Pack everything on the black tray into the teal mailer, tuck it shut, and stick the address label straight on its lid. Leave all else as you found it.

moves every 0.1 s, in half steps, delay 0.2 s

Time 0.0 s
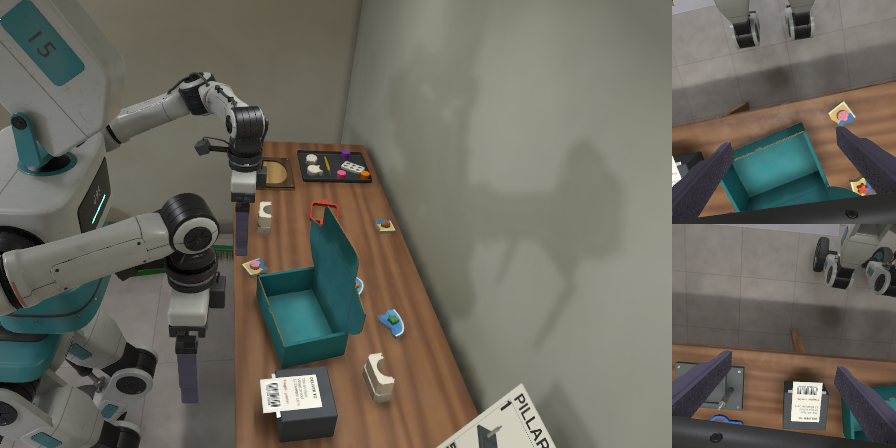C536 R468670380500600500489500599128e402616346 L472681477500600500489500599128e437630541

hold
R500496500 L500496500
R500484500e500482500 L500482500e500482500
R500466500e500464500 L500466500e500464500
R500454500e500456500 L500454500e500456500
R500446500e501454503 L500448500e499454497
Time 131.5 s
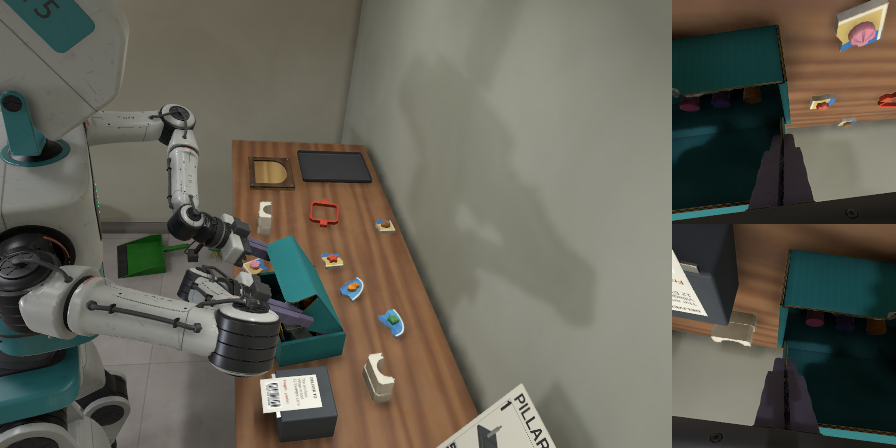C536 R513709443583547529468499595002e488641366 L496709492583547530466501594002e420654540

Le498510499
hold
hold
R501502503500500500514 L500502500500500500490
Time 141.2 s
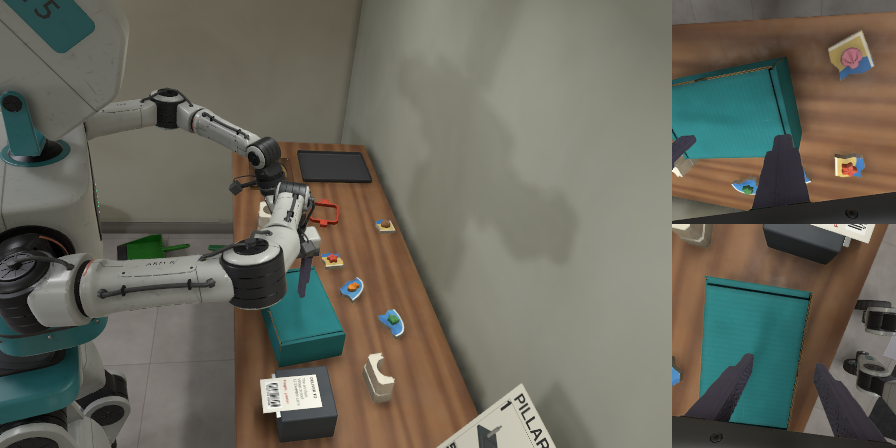C536 R497709459500600500406500466076e488627386 L500709497532593484474525593000e414646548

R504500500 L504502500 B499500502
R509500500500502500500 L511502501 B496500504
R512500499 L515500501500502500500 B494500506
R516500499 L519498498 B491500509
R522502500500502500500 L523500498500502500500 B489500511
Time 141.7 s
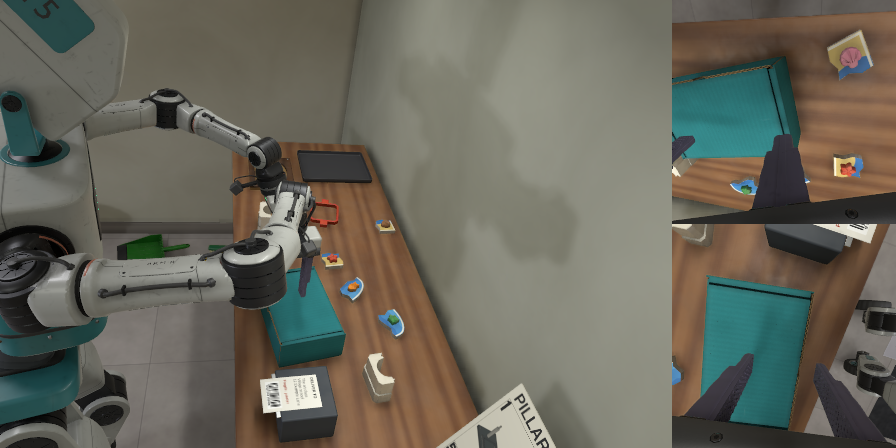C536 R498709460499600500406500466076e488627387 L500709498532593484474525593000e414646547

R526502497500504500500 L530500497500504500500 B488500513
R529500494501504498500 L534500494501504498500 B487500515
R532500493501504498500 L537500493501504498500 B485500516
R533498491500506500500 L539500492500506500500 B485500516
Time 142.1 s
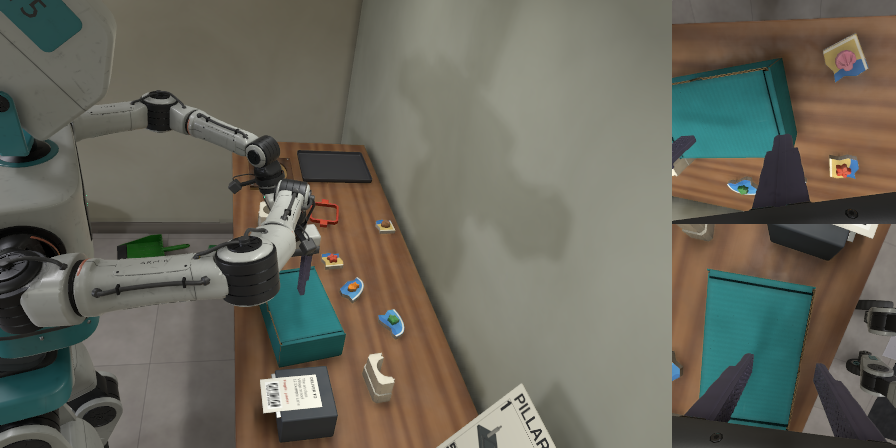C536 R497709462499600500406499465076e485628389 L499709499532593484473525593000e410646543

R533498487500506500500 L541500489500506500500 B485499515
R534502485500506500500 L543500485500506500500 B486499515
R531502486500506500500 L541500484501506498500 B486500514
R526500488500506500500 L536498486501504498500 B488500513
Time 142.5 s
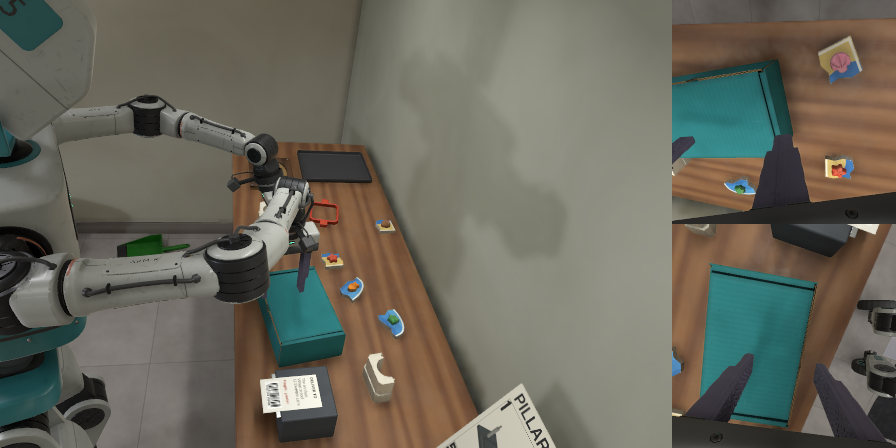C536 R497709463500600500407500464076e482629390 L498709501532593484472525593000e405646535

R524500487499506497500 L530500488501504498500 B490500511
R522500486e500492491 L528500487500504500500 B492500509
R518500486500504500500 L522500486500504500500 B494500506
R511500487 L515500487501504498500 B496500503
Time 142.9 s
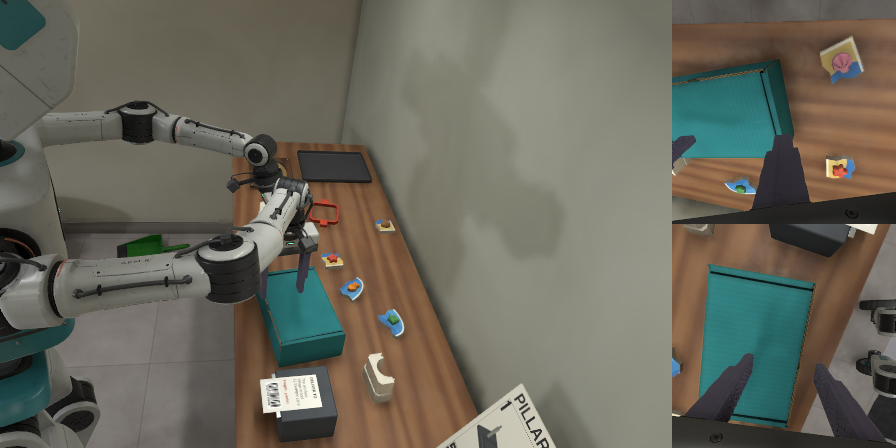C536 R496709462500600500407500464076e479630391 L498709500532593485472525593000e403647526

R506500487500504500500 L511500487
R504500491 L507500490500502500500
R503500495 L505500494
hold
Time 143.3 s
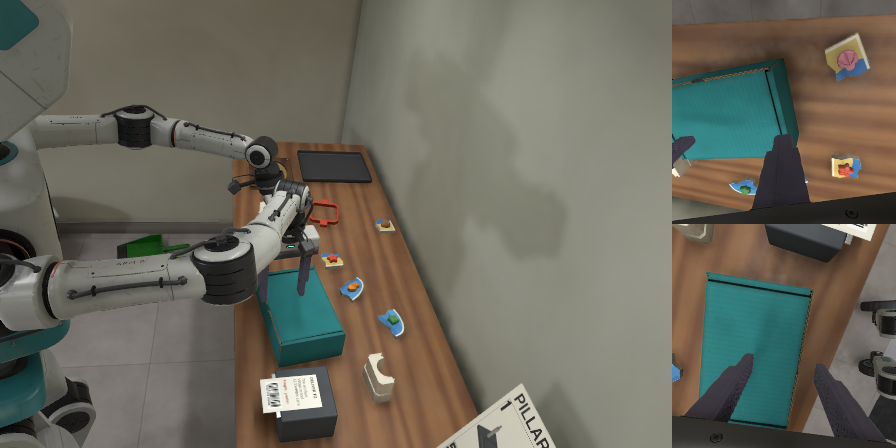C536 R497709460500600500406500466076e478629389 L499709498532593484474525593000e403647521

R499500497 L501500498
R501500498
hold
hold
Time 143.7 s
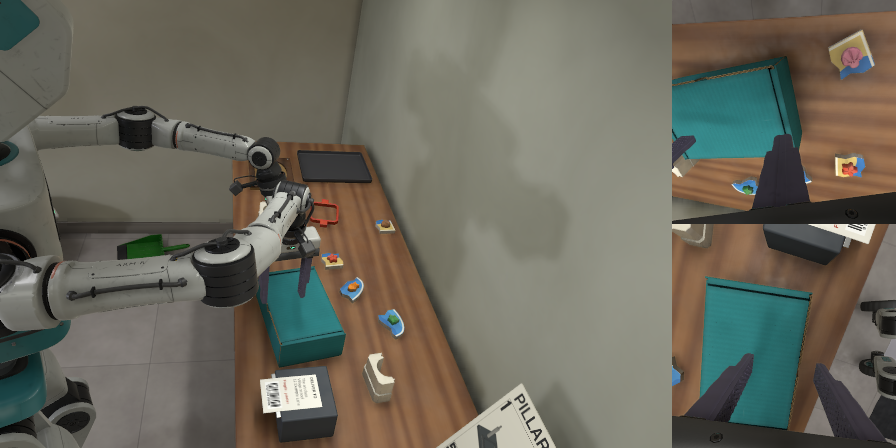C536 R497709459500600500406500466076e478629388 L500709497532593484474525593000e404646519

hold
R500500500 L486488498504504495540
L469474492509510491500
L450460485513516486500
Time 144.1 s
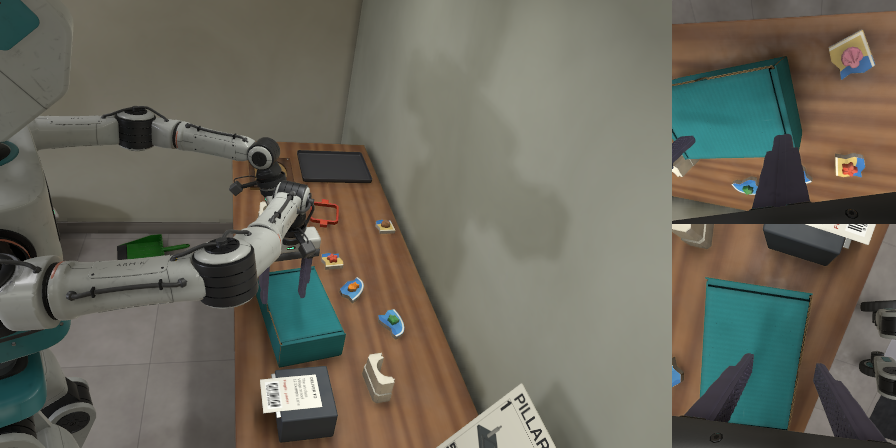C536 R497709459500600500406500466076e478629388 L500709497532593484475525594000e404647519

L437452479517522484500
L432446476518524482500
L431446474518526482500
L436456467518526480500e455474538
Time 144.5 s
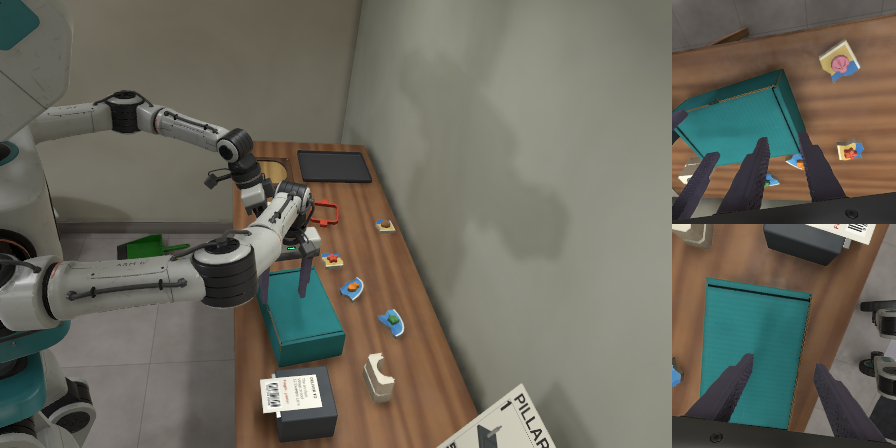C536 R497709459500600500406500466076e478629388 L488700493542590489490516598040e395643532

L444470460518526480500e465478527
L453488449518526480500
L461506442519524483500
L470526433519524483500
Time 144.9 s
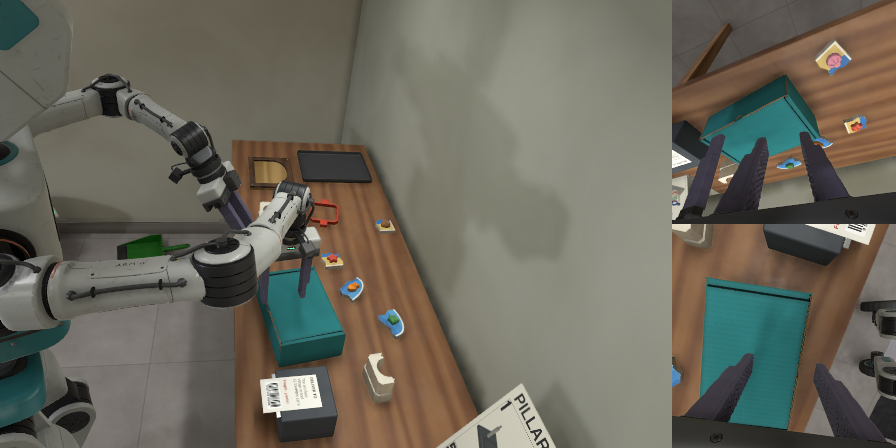C536 R497709459500600500406500466076e478629388 L475691486554584493510502599040e384638541

L477540427518524480500
L480546422518526480500
L481546420518526480500
L482548421518524480500
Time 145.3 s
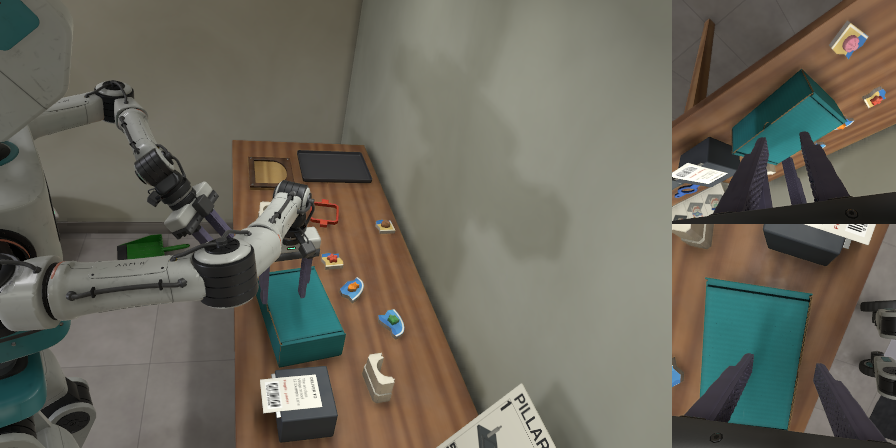C536 R497709459500600500406500466076e478629388 L469697471565576494527485595040e386642540

L482548421518524480500e538538458
L482544427519524478500e533538458
L478538439519526478500e524536465
L473528463518526480500e505528485
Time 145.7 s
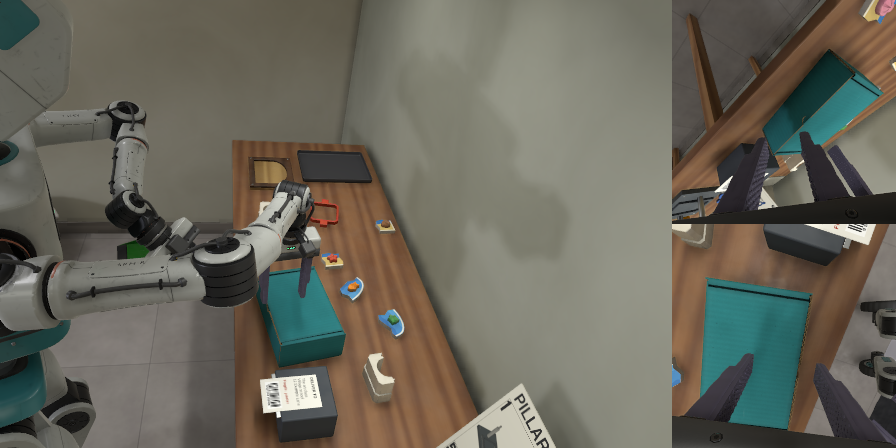C536 R497709459500600500406500466076e478629388 L464709452576565490542464583040e395652530

L472516489518524480500e491510509
L470500521518524480500
L472488540521524479500
L487484527521524479500
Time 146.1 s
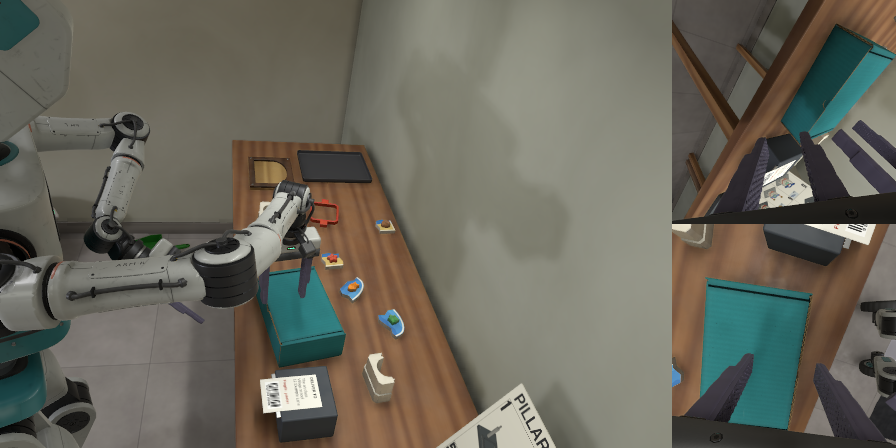C536 R497709459500600500406500466076e478629388 L458713447582555485548448570040e395656529

L507484499518526480500
L527484466518526480500e518484486
L541486442518524480500e540492462
L549488426518524480500e550498446
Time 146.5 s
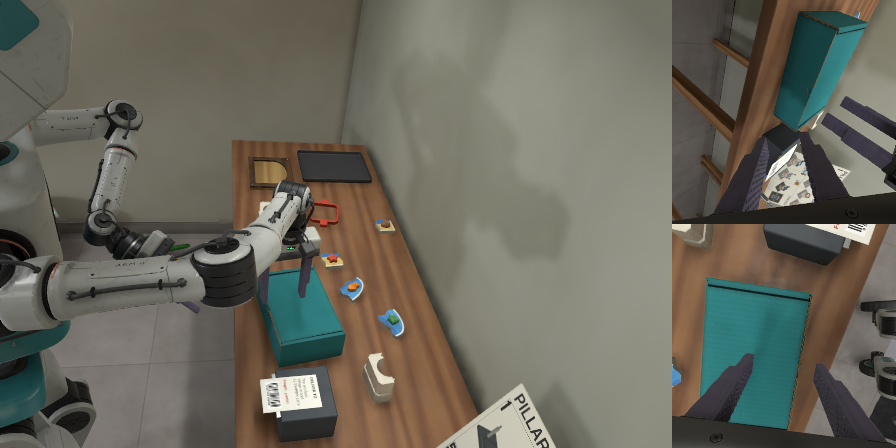C536 R497709459500600500406500466076e478629388 L457710451586545476550431552040e389652536

L552490419518524480500e553494441
L554490415520524481500
L554488415519524478500
L554488415519524478500e538496438
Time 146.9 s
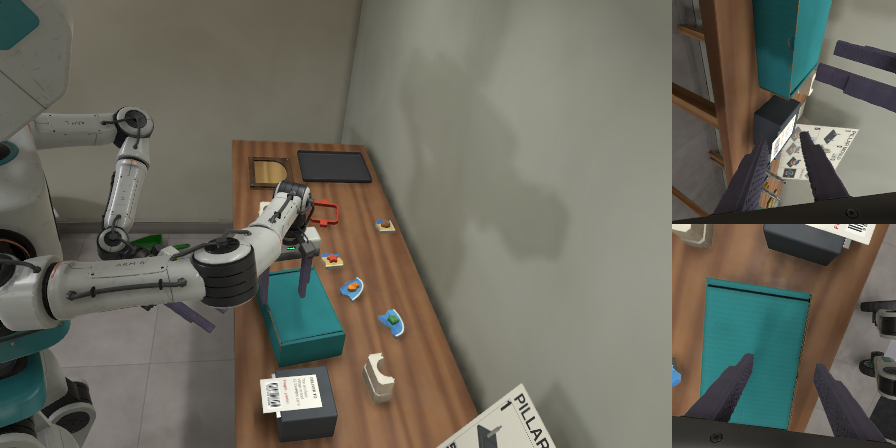C536 R497709459500600500406500466076e478629388 L469707432587535465545416529040e402650522

L552496419518524480500e535496435
L551520429514520485500e527514440
L547544443510514489500
L532548465504508495500e503552466
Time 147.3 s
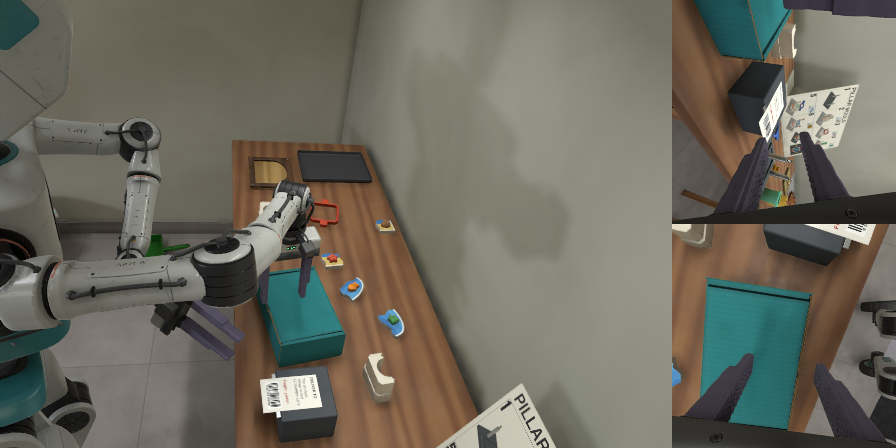C536 R497709459500600500406500466076e478629388 L480706416585527455536407512040e408650512

L519542484e491554487
L508526497e490536497
Le496514500
hold
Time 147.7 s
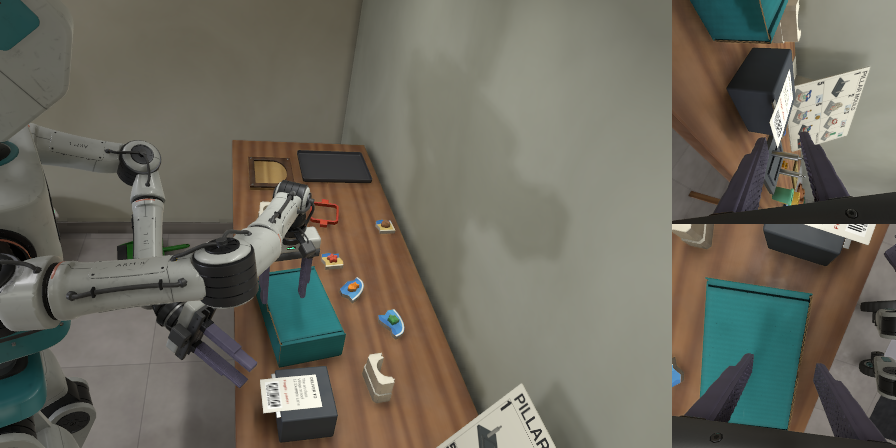C536 R497709459500600500406500466076e478629388 L486715409583526451533406507040e409660504

hold
L514504493
L527508484e501520479
L534510479e498530477
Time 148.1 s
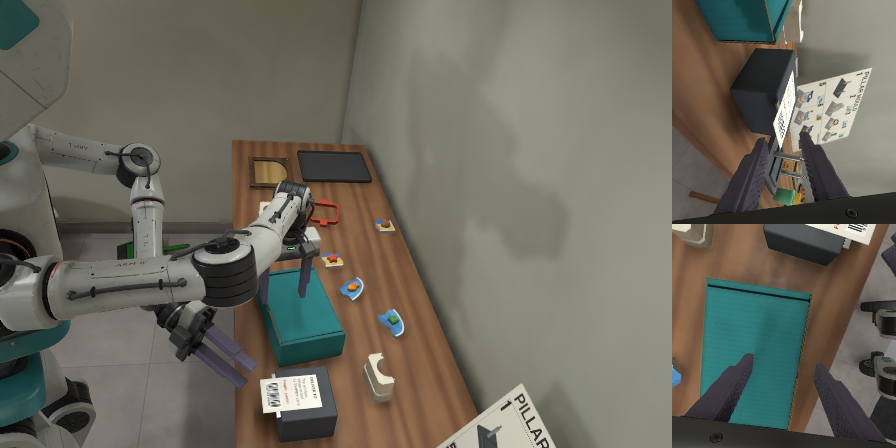C536 R497709459500600500406500466076e478629388 L486716409583526451534406507040e408661504

L534512481e500526473
L530510483e502516472
L527508486e500516476
L515504492e498514486
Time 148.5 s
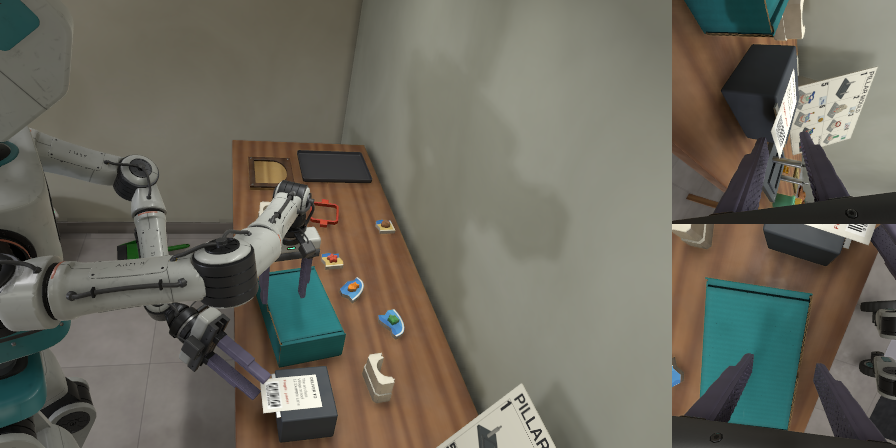C536 R497709459500600500406500466076e478629388 L494718405583526451534406507040e408666499

Le499504497
L500500500
L500500500500500500460
hold
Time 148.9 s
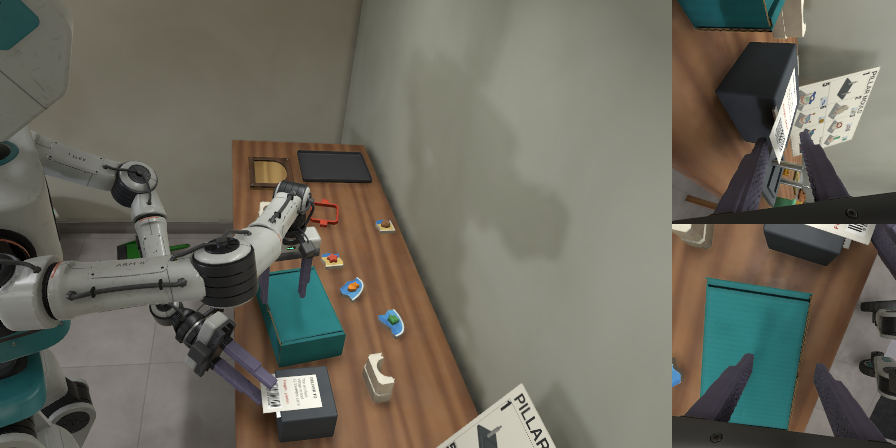C536 R497709459500600500406500466076e478629388 L496719403583526451534406507040e408669495

hold
hold
hold
hold
hold
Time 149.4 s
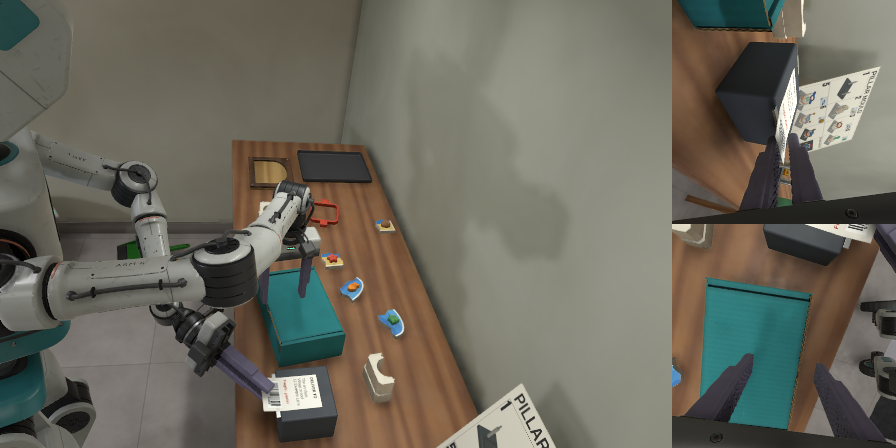C536 R497709459500600500406500466076e478629388 L496719403583526451534406507002e408668495

hold
R514490509500500500460 L500486500
R529480518501500498460 L500466500
R543470530501500498460 L500446500
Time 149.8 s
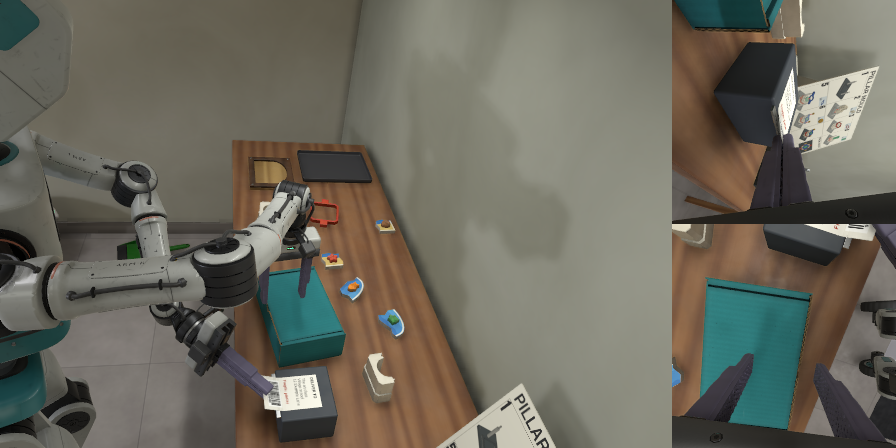C536 R498709459500600500406500466076e478629388 L496718403584526451533406507000e408668495

R555462537501500498460 L499438502
R560458542501500498460 L500422509
R557460538502500496464 L503414521500498500500
R543470530 L504430553500496500500e498432546
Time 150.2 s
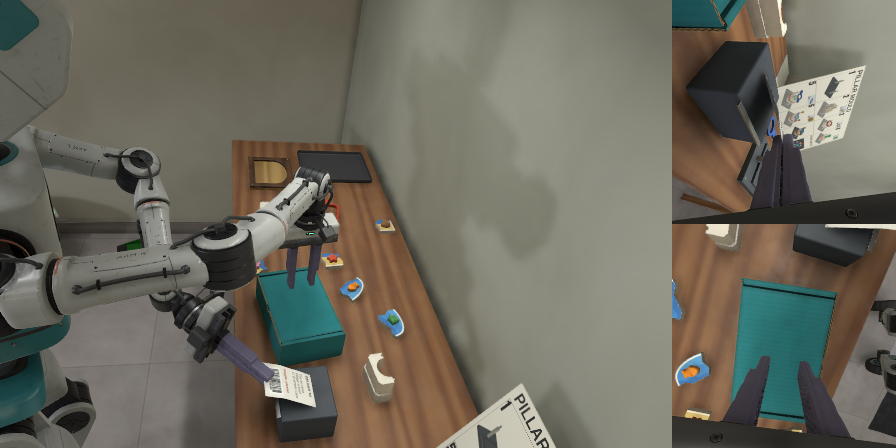C536 R510701467501600501406501466027e475629400 L496704404583526452534406507000e411657499

R531480519500500496500 L506458585500494500500
R517490510 L508476604500494500500
L508486608501494498500
L506496607501494498500
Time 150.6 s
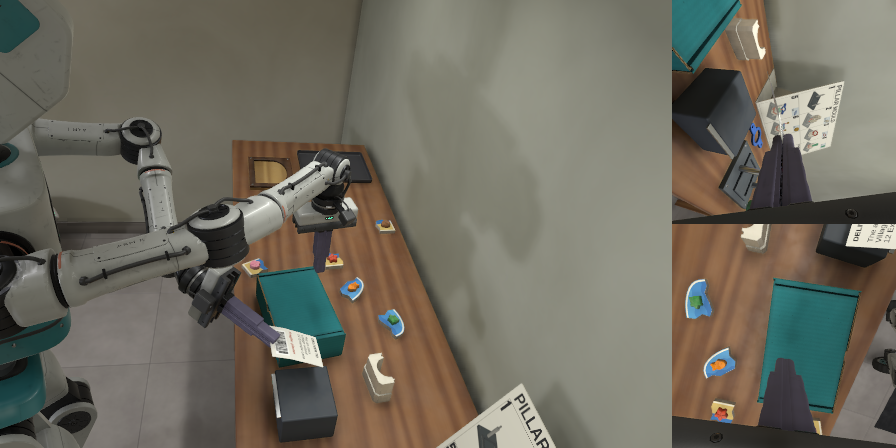C536 R517696471502600501406503466000e471630409 L497693417585527455534406508000e410648508

L506506607500494500500e459500562
L507518605500494500500e457506557
L508526604500492500500
L507530601500492500500
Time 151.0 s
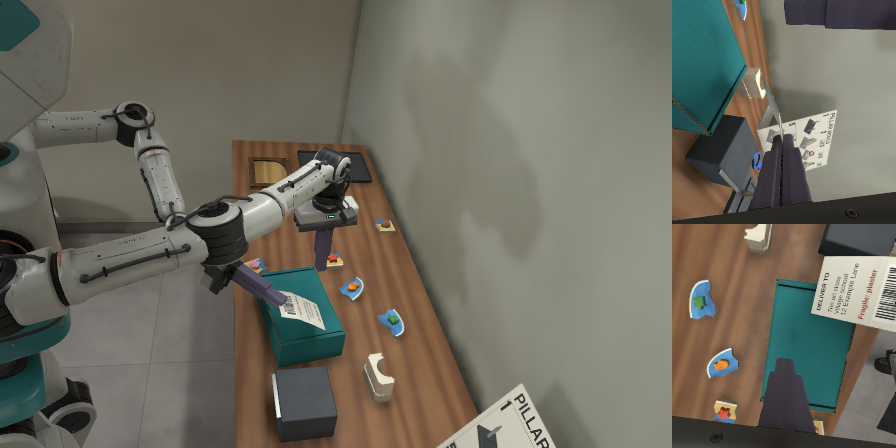C536 R517696472503600501406503466000e471629410 L499693441587526459533406509000e401646524

L507528592500494500500
L504524571500496500500
L504516548500496500500
L502508523
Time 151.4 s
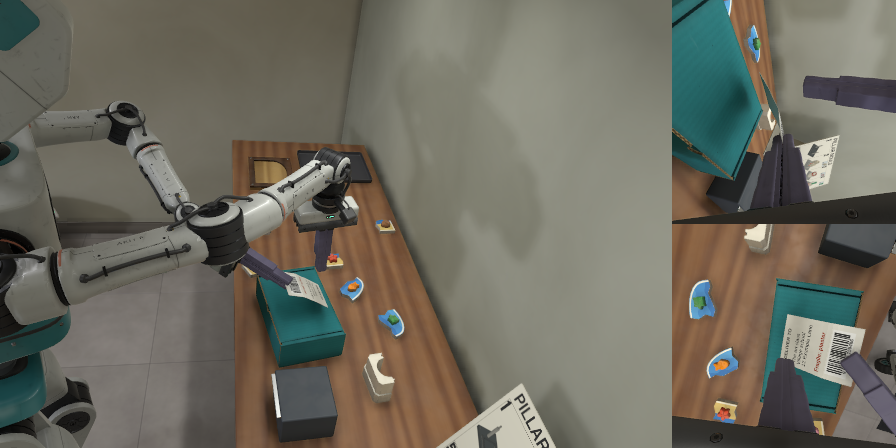C536 R517696472503600501406503466000e471629410 L501700463589526463532406511000e390653535

hold
L500500500
hold
R500502500 L500502500
R496508500 L502516501
R492518498 L502528501500502500500
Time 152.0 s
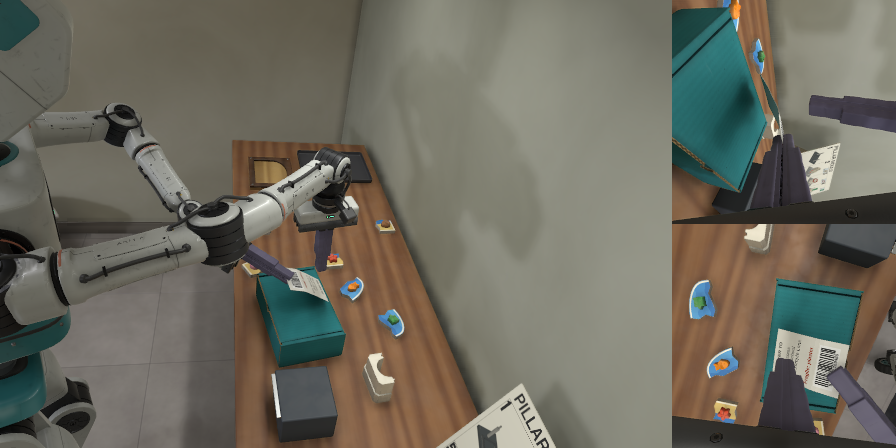C536 R517696472503600501406503466000e471629410 L501701466589526464532406511000e389654536

R491530496 L498532499499502502500
R489538495e508506484 L496530498497500505500
R485544495 L495526497497500507500
R485544495 L493526497496500509500
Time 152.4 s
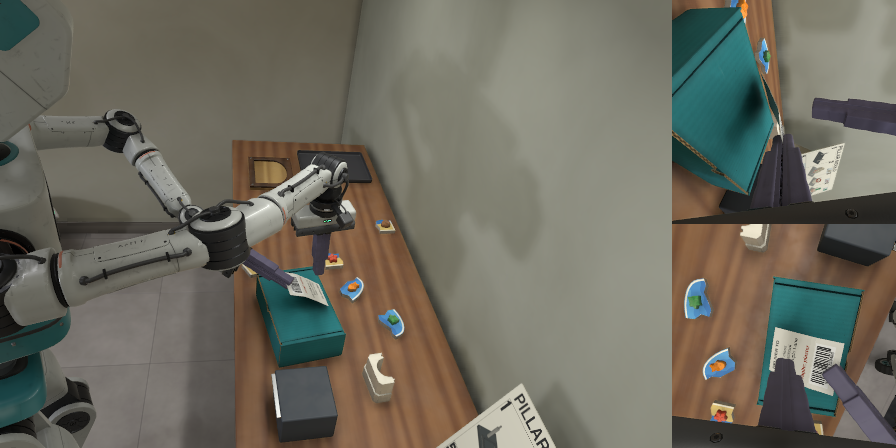C536 R516699471503600501406503466000e472630408 L501706466589527463533406511000e388659536

R485542495 L492526498496500513500
R489536495 L491526496495500515500
R491528496 L493522497496500513500
R493520497 L494518499497500512500
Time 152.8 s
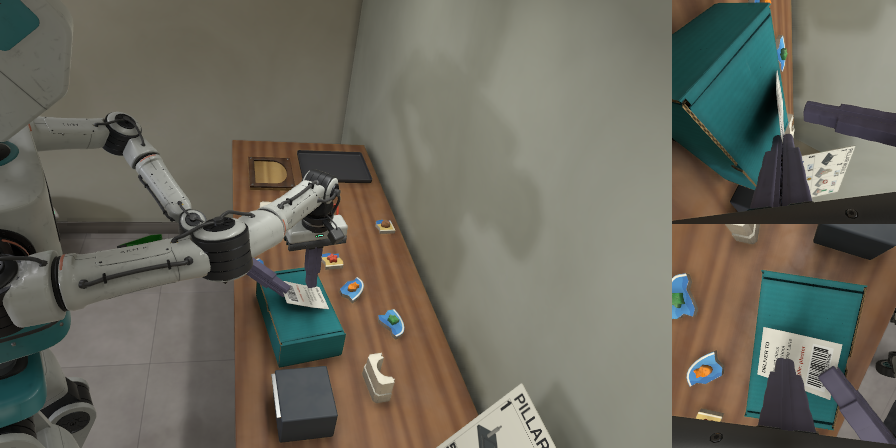C536 R512709470503600501406503466000e474633405 L500712466587532462540409514000e388659535

L497510501
hold
hold
hold
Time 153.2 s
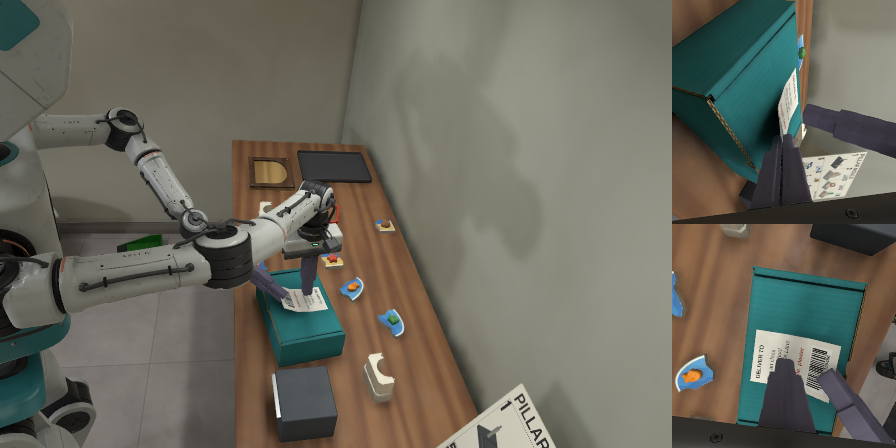C536 R511713469503600501406503466000e475635403 L498715465584538461547413517000e390656534

hold
L500500500500500500513
hold
hold
hold
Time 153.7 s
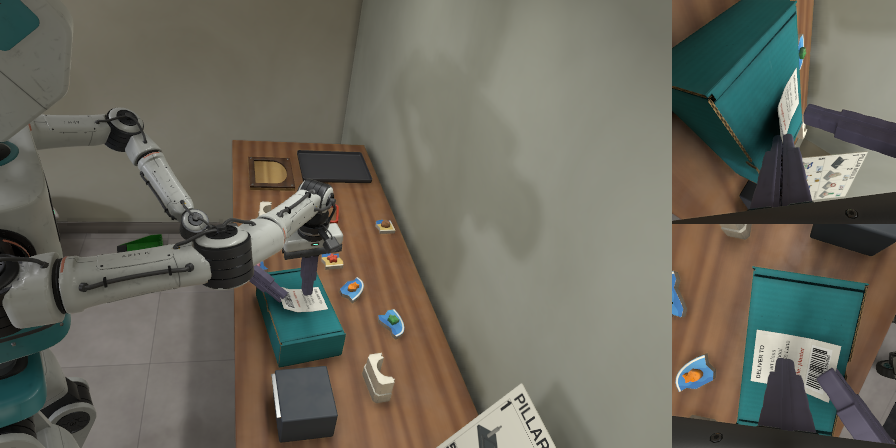C536 R511713470503600501406503466000e475635403 L498715465584538461547413516000e390656534

hold
hold
R498502499
R492512498
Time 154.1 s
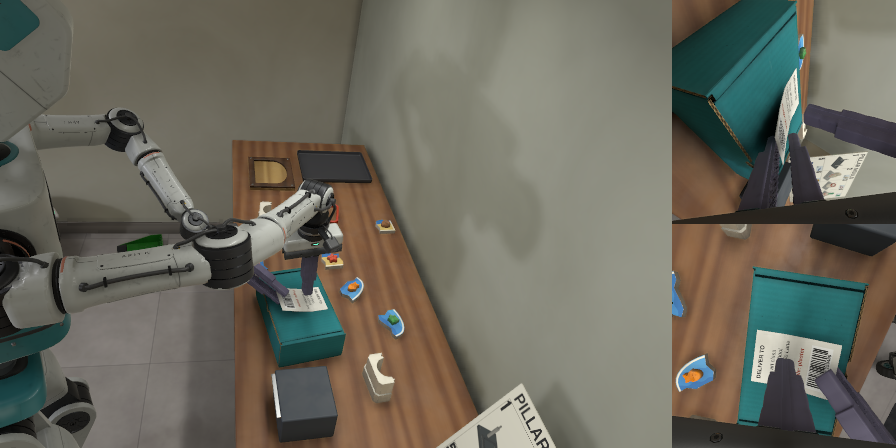C536 R511713470503600501406503466000e475635403 L498715465584538461547413516013e390656534

R485524495
R483526494
R487522494
R493518497
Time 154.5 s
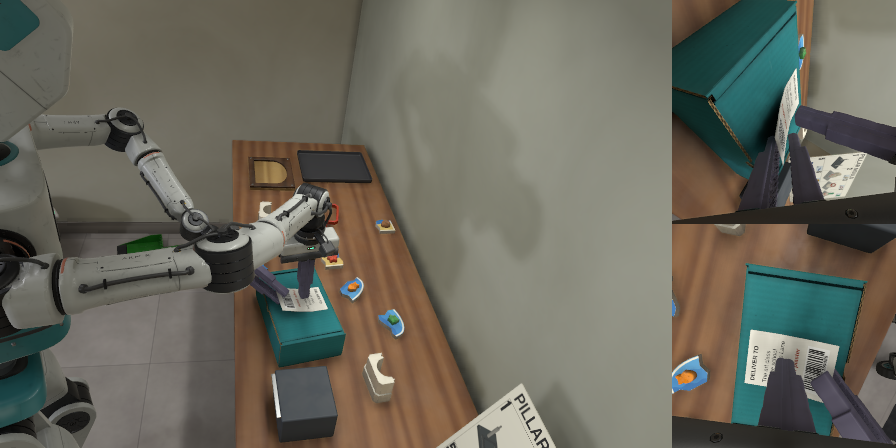C536 R509716469503600501406503466000e475636402 L498715465584538461547413516013e390656534

R496516498
R500514500
R500514500 L496500498
L487498494
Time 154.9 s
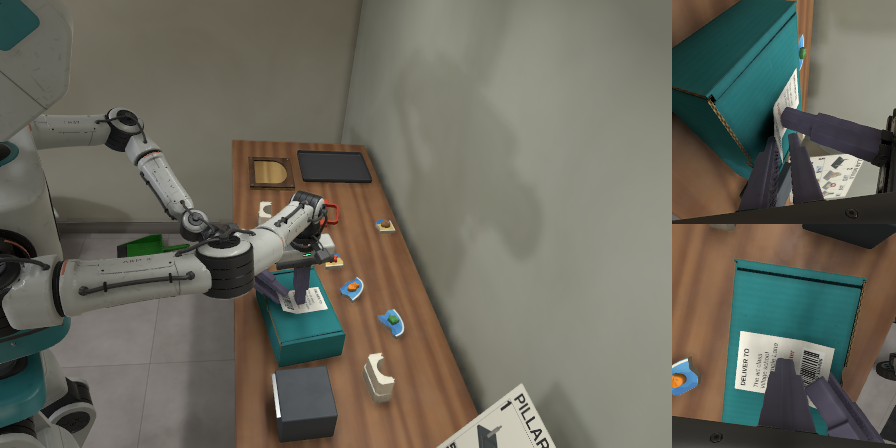C536 R507720468503600501406503466000e476637400 L498715465584538461547413516013e390656534

L476498491e497486507
R500506500 L469494490e496480509
L469488490e493484510
L474470490
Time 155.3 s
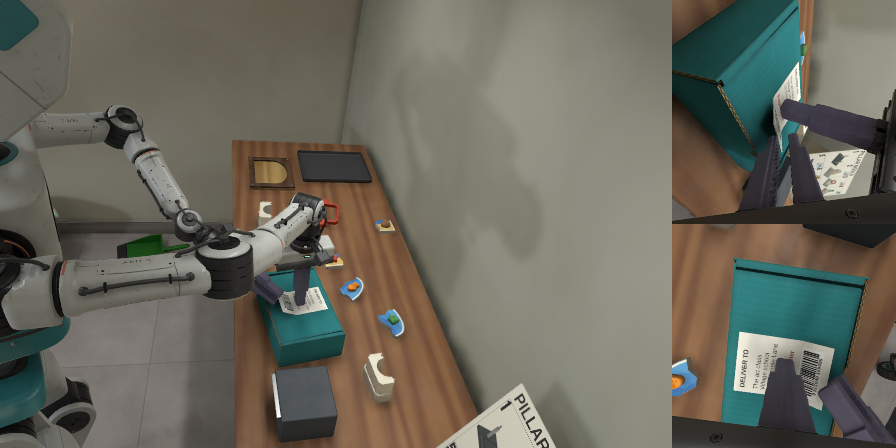C536 R507721468503600501406503466000e476638400 L494715464584538461547413516013e389655535

L477456491
L483456494
L488468497
L495484497
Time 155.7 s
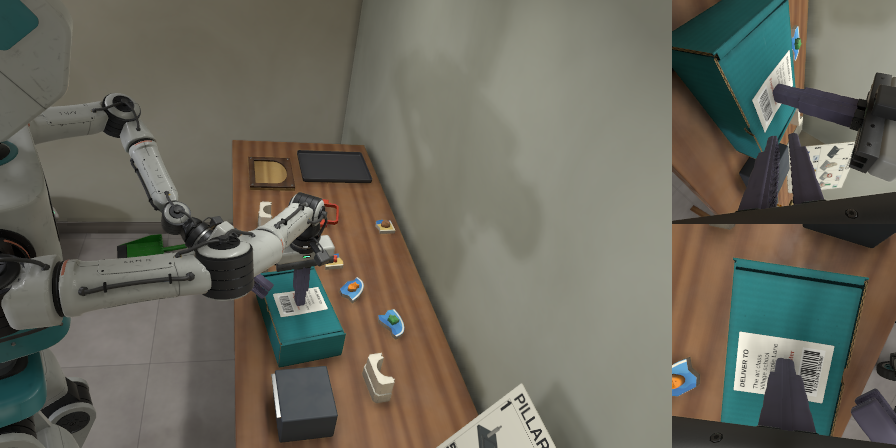C536 R507721468503600501406503466000e476638400 L488706462584538461547413516013e388647538

hold
hold
L502500501
R500500500
hold
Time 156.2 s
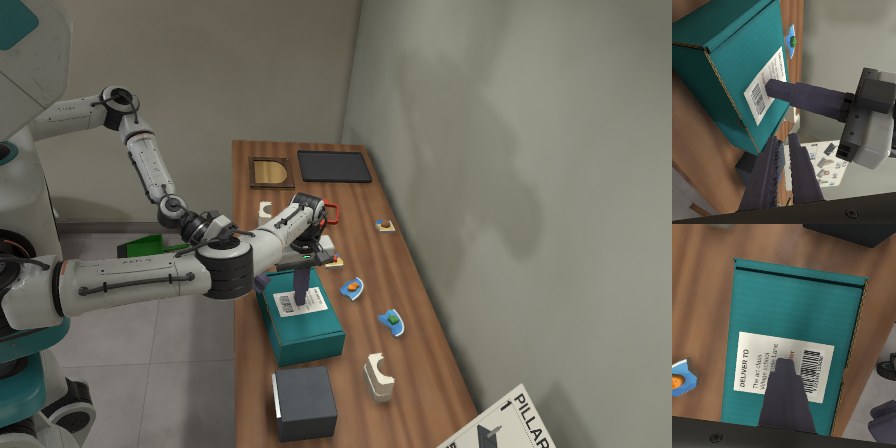C536 R507721468503600501406503466000e476638400 L488704461584538461547413516013e388645539

hold
hold
R500500500500500500540
R500500500500500500540
R500500500500500500540
